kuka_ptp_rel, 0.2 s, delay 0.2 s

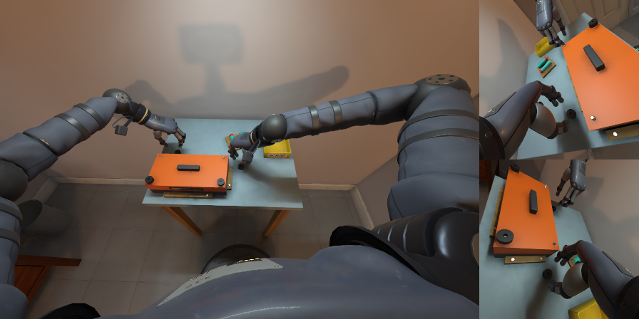R joints 93 49 -113 123 53 -46 50, 460 -108 66, -4 -3 -100, 76 65 -5, 40, tips 15 20 124, 24 74 125, 6 74 125, -10 40 61, -22 39 56. L joints 79 34 -87 67 115 -68 -70, 597 144 69, 1 4 -100, 8 100 4, 39, tips 15 -20 124, 24 -74 125, 6 -74 125, -10 -40 61, -22 -40 55. Torso joints 702. Base. Head -14 55. Camera 120 -17 563, 56 -14 -82, -24 -97 0

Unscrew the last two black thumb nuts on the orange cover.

R: PTP_REL {A1 -1.62, A2 -11.27, A3 3.83, A4 1.68, A5 1.87, A6 -20.56, A7 27.50}
R: GRIP(40.2)
R: SET_ring({ring_x 0.0, ring_y 0.0, ring_z 1.2})
R: SET_little({little_x -0.1, little_y 0.0, little_z 0.9})
L: PTP_REL {A1 0.84, A2 2.45, A3 -0.76, A4 7.00, A5 -0.93, A6 -10.24, A7 -15.08}
L: GRIP(39.6)
L: SET_ring({ring_x 0.0, ring_y 0.0, ring_z 1.3})
L: SET_little({little_x -0.2, little_y 0.2, little_z 1.2})
SET_torso({t1 4.6})
